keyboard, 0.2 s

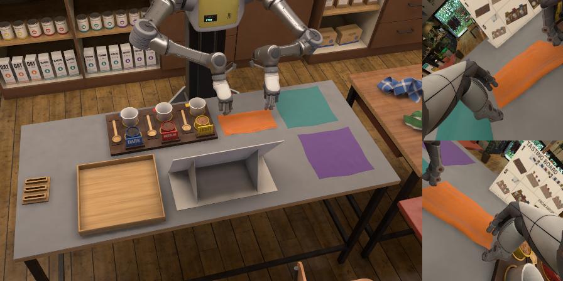R 113 1352 1425, 0 100 0, 30 0 -95, 43, tips 11 4 134, 25 62 136, 7 64 136, -10 43 71. L 313 1351 1478, 0 100 -1, -16 1 99, 57, tips 11 -5 134, 28 -78 138, 7 -78 138, -11 -43 72. Base. Camera 2231, 3 74 67, 100 -3 0

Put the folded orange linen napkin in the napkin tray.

R> x1 thumb 0 -2 0 middle 0 -1 -1 L> x3 index -1 4 0 middle 0 3 0
